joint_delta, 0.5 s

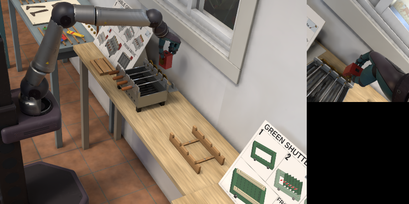R joints 17 23 2 71 17 53 -30, 639 -99 238, 0 1 -100, 99 15 0, 31, tips 15 21 124, 24 67 126, 6 68 125, -10 42 56, -22 42 51. Torso joints 513. Base. Camera -275 -1458 1171, 43 68 -59, 87 -48 8

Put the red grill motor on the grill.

R526552473503497435521485t502519496i499489497m500492497r500500500l501499501 B500500500
